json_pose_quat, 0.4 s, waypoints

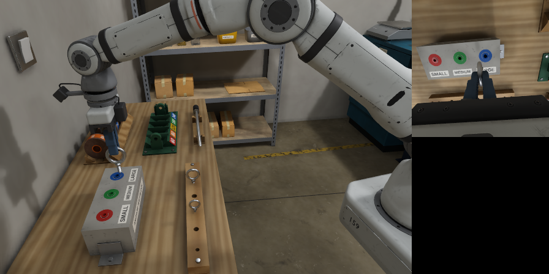R 675 -304 176, 0 0 -100, -17 -98 0, 8. Base. Camera 588 312 535, -20 -84 -50, -97 25 -4
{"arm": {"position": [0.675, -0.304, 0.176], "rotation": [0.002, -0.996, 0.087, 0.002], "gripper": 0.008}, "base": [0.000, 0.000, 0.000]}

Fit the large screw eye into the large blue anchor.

{"arm": {"position": [0.687, -0.321, 0.170], "rotation": [0.000, -0.996, 0.087, -0.001], "gripper": 0.000}}
